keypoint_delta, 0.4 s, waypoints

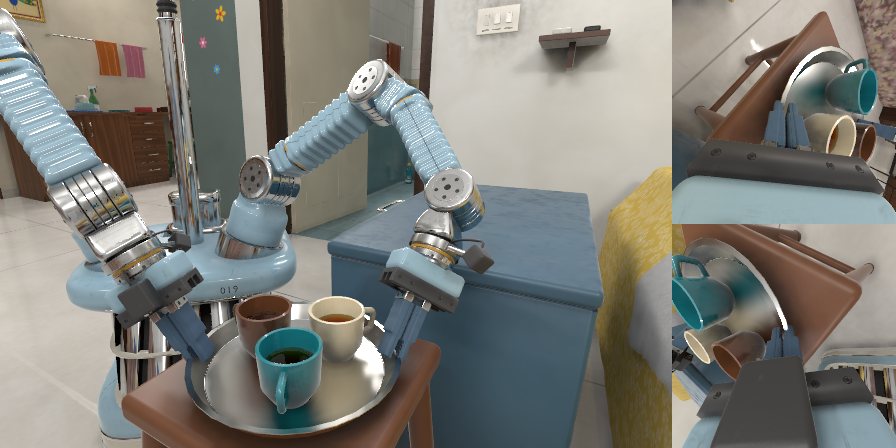R -177 290 423, 50 86 -11, -86 50 -4, 6. L 70 290 423, -44 76 -49, -86 -51 -1, 6. Camera 756, 0 28 96, 100 1 0

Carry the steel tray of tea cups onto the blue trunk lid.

R499480498495505500505499501 L502481501503502501492495500
